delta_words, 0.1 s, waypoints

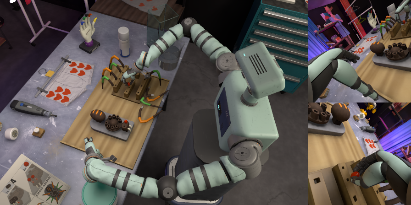R -96 1100 853, -1 100 0, -99 -1 -16, 10, tips 13 27 104, 20 49 105, 6 50 105. L -221 1047 429, 7 92 39, 60 28 -75, 81, tips 13 10 103, 18 -89 104, 3 -90 105. Base. Camera 2173, 4 83 55, 100 -5 0

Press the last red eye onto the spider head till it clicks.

R left 4 up 34 near 102 tipaway 0 close 10t501510497i499495498m500495498 L near 1 tipaway 0 B500500500
